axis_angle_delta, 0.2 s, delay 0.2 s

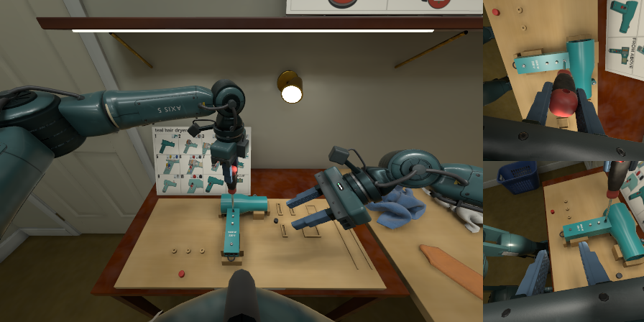R 326 -120 979, 1 77 -64, 100 0 0, 42. L 451 29 982, 0 0 -100, 94 -34 0, 31. Base. Head 0 38. Camera 116 0 1290, 79 0 -61, 0 -100 0

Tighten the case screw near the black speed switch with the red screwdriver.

right position: 0.0 0.0 0.0
left position: 0.0 0.3 -0.1; rotation: 0.00 0.01 -1.00 54.2; gripper: 0.0
